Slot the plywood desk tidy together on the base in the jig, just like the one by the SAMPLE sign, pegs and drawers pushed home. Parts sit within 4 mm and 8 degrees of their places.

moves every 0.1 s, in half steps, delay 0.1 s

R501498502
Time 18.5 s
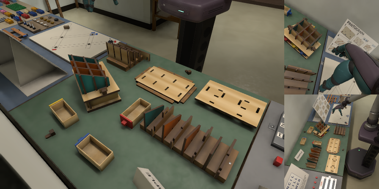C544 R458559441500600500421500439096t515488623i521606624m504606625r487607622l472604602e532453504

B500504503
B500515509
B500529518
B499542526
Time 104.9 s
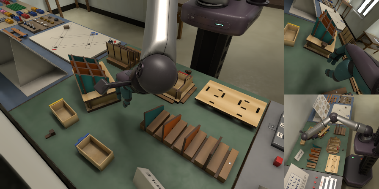C544 R479600346482598508459485590018t515530625i523563625m506563625r490540566l479539560e514516397

R383526406497434511500
R394530416496440509500
R419532436496452509500
R444530457497466506500
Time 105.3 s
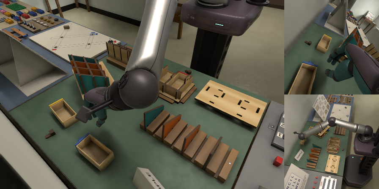C544 R462603332477597500434484573018t515530625i523563625m506563625r490540566l479539560e517526393

R468522478
hold
R494504497
hold
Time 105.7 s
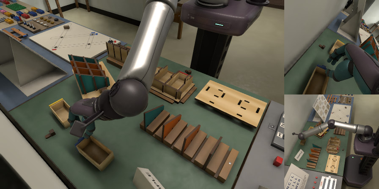C544 R453608325474597494422483560018t515530625i523563625m506563625r490540566l479539560e517532391

hold
hold
R502514504498500501500
R502530504
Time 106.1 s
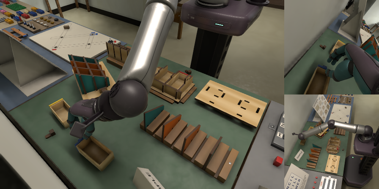C544 R453608324474596494422483560018t515530625i523563625m506563625r490540566l479539560e517532391

R502542504
R501540502
R501528502
hold
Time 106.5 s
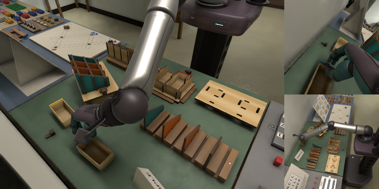C544 R453615324474596494422483560018t515530625i523563625m506563625r490540566l479539560e518536391

hold
R500500504t500506500i500495500m500495500
hold
Rt500506500i500495500m500495500
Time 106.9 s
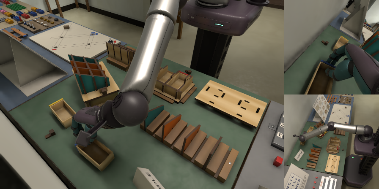C544 R453616324474596493422483560013t515533625i523561626m506561625r490540566l479539560e518537390

Rt500506500i500495500m500495500
Rt500502500i500494500m500495500
Rt500504498i500498499m500499499
Rt501509497i499497498m500498498r500500499l500500499
